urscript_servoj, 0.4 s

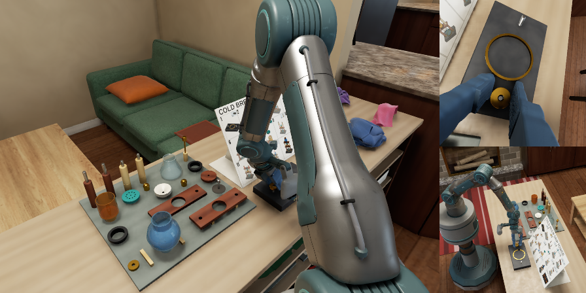R joints 19 46 110 -69 31 -62, 514 -296 67, 0 -51 -86, -97 -23 13, 28. Torso joints 229. Base. Camera -33 223 713, 73 -39 -56, -47 -88 0
servoj([0.3359, 0.8046, 1.9178, -1.1991, 0.5474, -1.0810])
rq_move(176)
set_torso([0.229])
set_base([0.000, 0.000, 0.0000])

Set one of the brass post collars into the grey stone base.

servoj([0.3355, 0.8240, 1.9141, -1.2228, 0.5413, -1.0520])
rq_move(200)
